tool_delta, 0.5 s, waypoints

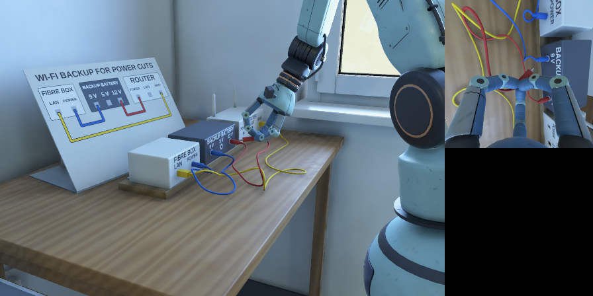R 81 277 983, -51 85 -12, -49 -17 85, 1, tips 0 -8 133, 6 4 129, -7 8 134. Base. Camera 1144, 0 29 96, 100 0 0

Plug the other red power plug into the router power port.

R404573470473486535501t500515488i489493490m519485481 B500500500
